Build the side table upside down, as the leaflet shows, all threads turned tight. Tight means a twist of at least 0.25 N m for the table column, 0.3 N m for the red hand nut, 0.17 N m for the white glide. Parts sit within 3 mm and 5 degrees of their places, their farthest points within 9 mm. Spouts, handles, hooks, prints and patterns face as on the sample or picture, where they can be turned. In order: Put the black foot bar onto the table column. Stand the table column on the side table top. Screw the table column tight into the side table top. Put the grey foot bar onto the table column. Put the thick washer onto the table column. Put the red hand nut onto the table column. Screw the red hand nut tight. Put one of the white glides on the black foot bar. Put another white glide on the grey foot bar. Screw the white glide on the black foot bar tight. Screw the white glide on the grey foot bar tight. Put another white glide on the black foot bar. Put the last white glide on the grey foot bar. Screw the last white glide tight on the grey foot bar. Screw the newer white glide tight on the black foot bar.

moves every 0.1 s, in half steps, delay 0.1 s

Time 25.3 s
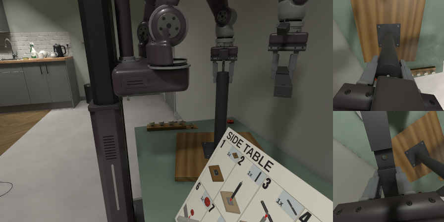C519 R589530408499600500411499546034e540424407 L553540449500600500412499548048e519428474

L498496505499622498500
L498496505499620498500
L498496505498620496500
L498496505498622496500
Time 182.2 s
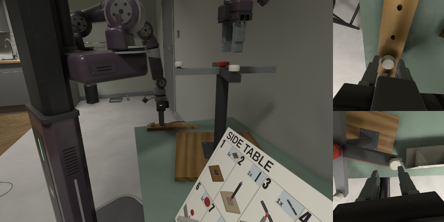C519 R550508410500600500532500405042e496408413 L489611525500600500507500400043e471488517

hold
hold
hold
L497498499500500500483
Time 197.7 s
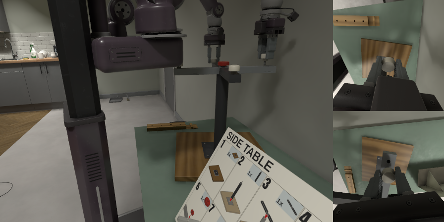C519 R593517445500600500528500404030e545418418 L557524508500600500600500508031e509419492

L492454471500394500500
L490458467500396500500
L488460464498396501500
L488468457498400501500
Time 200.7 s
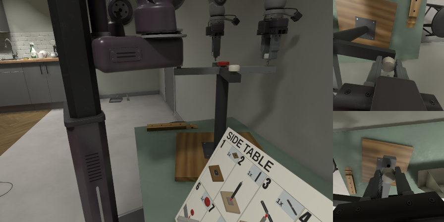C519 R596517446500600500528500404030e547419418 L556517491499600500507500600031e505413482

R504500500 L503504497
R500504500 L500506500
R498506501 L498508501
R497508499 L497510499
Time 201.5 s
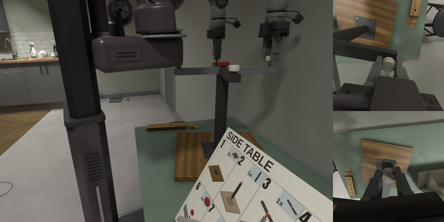C519 R597520446500600500528500404030e549421419 L557521490499600500507500600031e507416483

R497510499 L497510499
R497508499 L497508499
hold
hold
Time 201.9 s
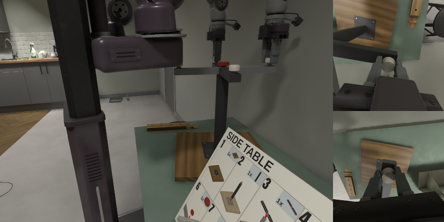C519 R597521446500600500528500404030e549422419 L557522490499600500507500600031e508416483

R497504499500550500500 L497504499502550499500
R497502499500600500500 L497502499501600497500
R498502501500622500500 L497502499502620499500
R498500501500622500500 L497500499502622499500
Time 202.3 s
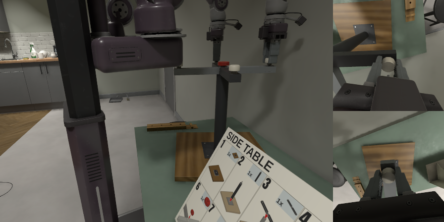C519 R597521446500600500482500402030e549422419 L557522490500600500551500586031e508416483

R497500499498622501500 L497500499502622499500
R499500498497624499500 L497500499502624499500
R499500498497624499500 L497502499502622499500
R497500499498622501500 L497502499502622499500
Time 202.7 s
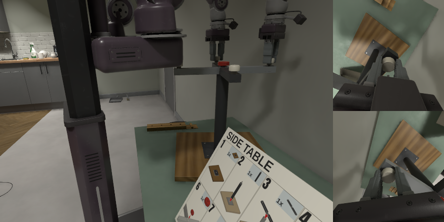C519 R597521446500600501412500452030e549422419 L557522490500600500599500514031e508416483

R499500498498620501500 L497500499502620499500
R499500498498622501500 L497500499502622499500
R497500499498622501500 L497500499502622499500
R497500499498622501500 L497502499500622500500
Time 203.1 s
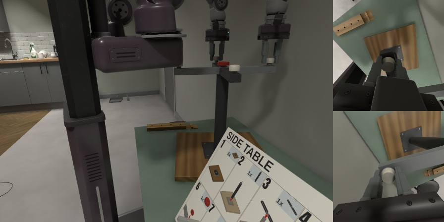C519 R597521446500600501408500539030e549422419 L556522490500600500573500432031e508416483

R499500498498622501500 L499502498500622500500
R499500498498622501500 L499500498502622499500
R497500499498620501500 L497500499502620499500
R497500499498622501500 L497500499502622499500
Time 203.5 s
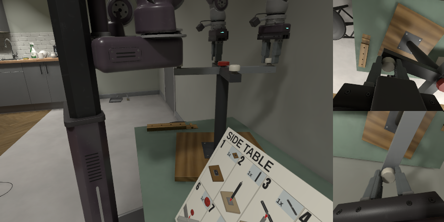C519 R597521446500600501472499596030e549422419 L556522490500600500493500400031e508416483

R497500499498622501500 L497500499502622499500
R497500499498620501500 L497500499502620499500
R497500499498620501500 L497502499502620499500
R497500499498620501500 L500502500502620499500
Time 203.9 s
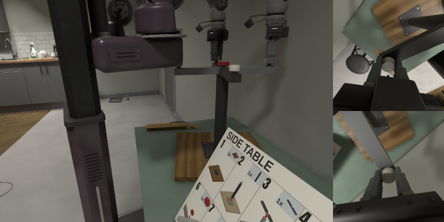C519 R597521446500600501558499582030e549422418 L556522490499600500418500443031e508416483

R497500499496620502500 L500500500501620497500
R497500499496622502500 L500500500501620497500
R497500499498622501500 L500500500501622497500
R497500499498620501500 L500500500501620497500
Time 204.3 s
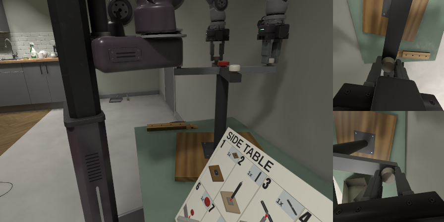C519 R597521446501600500600499506030e549422419 L556522490499600500404499528031e508416483

R497500499498622501500 L499500498501622497500
R497500499498612501500 L500500500501612497500
R497500499498572501500 L500500500501572497500
R497500499498528501510 L500500500499528498510
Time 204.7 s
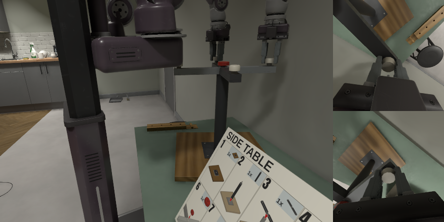C519 R597521446500600500572500431030e549422419 L556522490499600500456500590031e508416483

R497500499500506500509 L499500498500506500509
R499500498500500500500
hold
R497496499500490500500 L496498500499490498500
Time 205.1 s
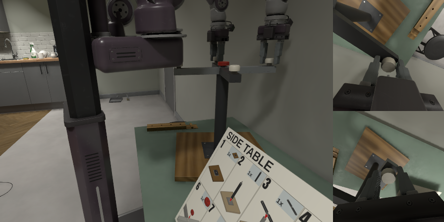C519 R597522445500600500568500427039e549422419 L557523490499600500461500592040e508417482

R498496501500450500500 L496498502499450498500
R498498501500406500500 L498498501500406500500
R498498501501384502500 L499498498500382500500
R498498501501380502500 L499498498500380500500
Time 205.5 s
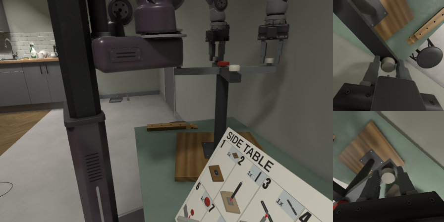C519 R597521446500600500594500465039e549423419 L557522490500600500424500565040e508416483

R497498499503378501500 L497498499500378500500
R497498499502378499500 L497498499500378500500
R497498499502380499500 L497498499500380500500
R497498499500378500500 L498498501498378501500
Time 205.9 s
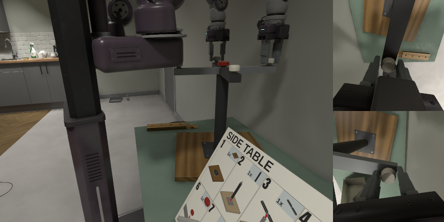C519 R597521446500600500586500551039e549422419 L557522490500600500402500482040e508416482

R497498499501378502500 L498498501497378499500
R498498501501380502500 L497498499500380500500
R498498501500380500500 L497498499500380500500
R497498499502378499500 L497498499500378500500
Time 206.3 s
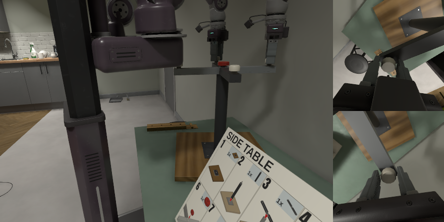C519 R597521446500600500515500599039e549422419 L557522490500600500452500412040e508416482

R497498499501378502500 L497500499498378501500
R497498499501380502500 L497500499498380501500
R498498501500380500500 L498498501500380500500
R497498499502380499500 L498498501500380500500
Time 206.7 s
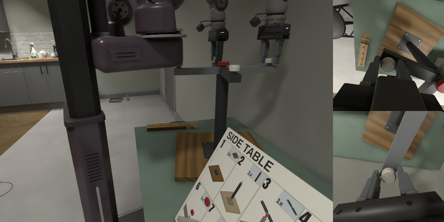C519 R597521446500600500433500574039e549423419 L556522490499600500538500408040e508416483

R497498499502378499500 L497498499499378498500
R497498499500380500500 L497498499499378498500
R497498499500380500500 L497498499500380500500
R500498500501388502500 L498498501498388501500
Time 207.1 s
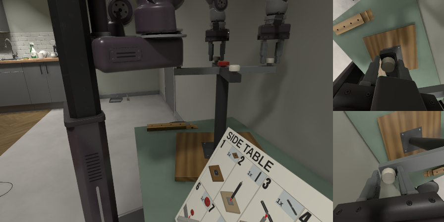C519 R597521446500600500400500494039e549422419 L556522490500600500596500472040e508416482

R500498500501428502500 L500498500500428500500
R497498499500474500500
hold
L496498500499500498500
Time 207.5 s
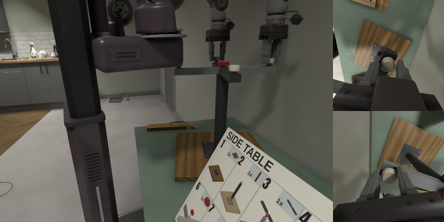C519 R597521446500600500412500452039e549423419 L557522490500600501599500515040e508416482

hold
L497500499
R498500501500500500488 L499500498500500500488
hold
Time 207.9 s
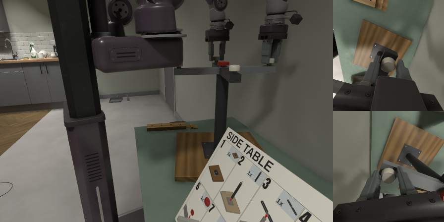C519 R597521446500600500412500453039e549423419 L556522490500600500599500515040e508416483

hold
hold
R497498499500508500500 L498498501500510500500
R497498499500550500500 L498498501500550500500
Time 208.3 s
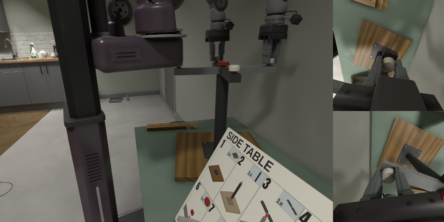C519 R597521446500600500412500453031e549423419 L557522490500600500599500514031e508416483

R497498499499594498500 L497498499500594500500
R497498499499616498500 L496498500502616499500
R497498499499618498500 L496498500502620499500
R497498499499620498500 L497498499503622501500
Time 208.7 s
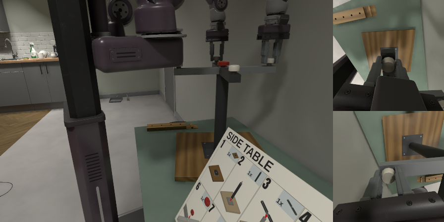C519 R597521446500600500402500519031e549422419 L556522490500600500586500449031e508416483

R497498499497620499500 L499498498502620499500
R497498499497622499500 L497498499502620499500
R498498501497620499500 L497498499502620499500
R498498501499620498500 L497498499502622499500
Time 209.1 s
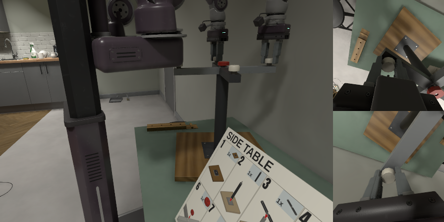C519 R597521446500600500452500588031e549422419 L556522490500600500515500401031e508416483

R498498501499622498500 L497498499502622499500
R497498499497620499500 L499498498502620499500
R497498499497620499500 L499498498502620499500
R497498499497622499500 L499498498502622499500
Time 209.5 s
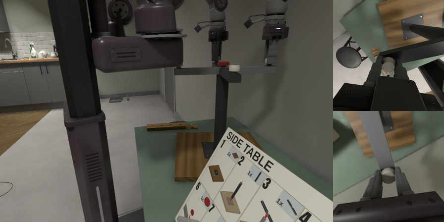C519 R597521446500600501539500592031e549422419 L556522490499600500432499427031e508416483

R497498499498620501500 L499498498502620499500
R498498501498620501500 L499498498501622497500
R498498501498622501500 L497498499501624497500
R497498499498620501500 L497498499501620497500
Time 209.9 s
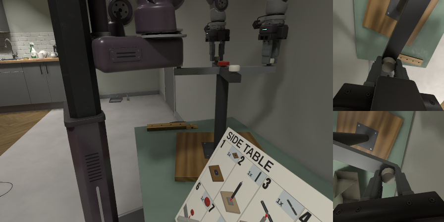C519 R597521446500600500596500528031e549423419 L556523490499600500400499507031e508417483

R499498498498622501500 L499498498501620497500
R499498498497620499500 L499498498501620497500
R499498498497612499500 L499498498499612498500
R499498498500570500500 L499498498499570498500
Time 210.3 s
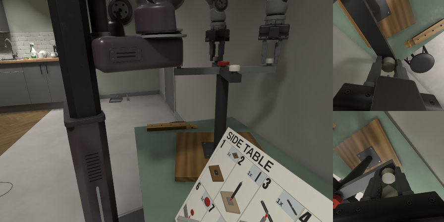C519 R597521446500600500582500443031e549423419 L556523490500600500443499582031e508417482

R499498498500526500510 L499498498499526498510
R497498499499504498509 L497498499500506500509
L497498499500500500500
hold
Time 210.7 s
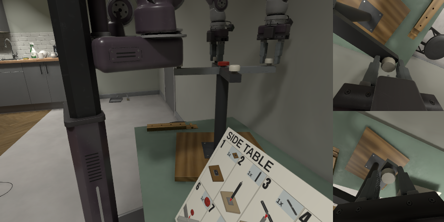C519 R597521446500600500569500427040e549423419 L556523490499600500462499592040e508417482

R497498499500492500500 L497498499499490498500
R497498499500450500500 L497498499499450498500
R497498499501406502500 L498498501500406500500
R497498499501384502500 L498498501498384501500
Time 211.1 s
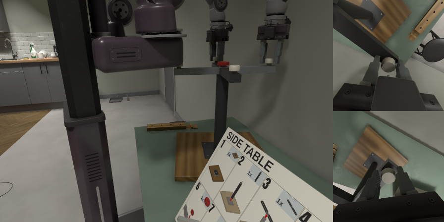C519 R597521446500600500584500446040e549423419 L556523490500600500440500580040e508416482

R499498498500382500500 L497498499498380501500
R497498499502378499500 L497498499500378500500
R497498499503378501500 L497498499500378500500
R497498499501378502500 L497498499500378500500
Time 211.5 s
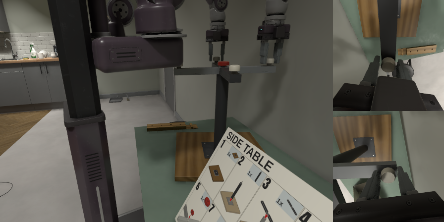C519 R597521446500600500595500531040e549423419 L556522490500600500400500504040e508416483

R497500499500378500500 L500498500500380500500
R498498501502380499500 L500500500500380500500
R498498501501380502500 L497500499498380501500
R497498499501378502500 L497498499498378501500
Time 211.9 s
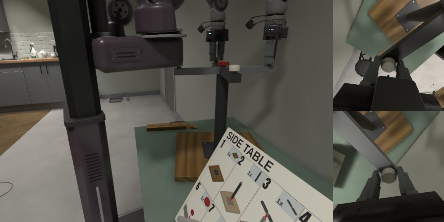C519 R597521446500600500536500593040e549423419 L557523490500600500434500425040e508417482

R497498499500378500500 L498498501500378500500
R497498499502380499500 L497498499500380500500
R497498499501380502500 L497498499499380498500
R497498499501380502500 L497498499499380498500
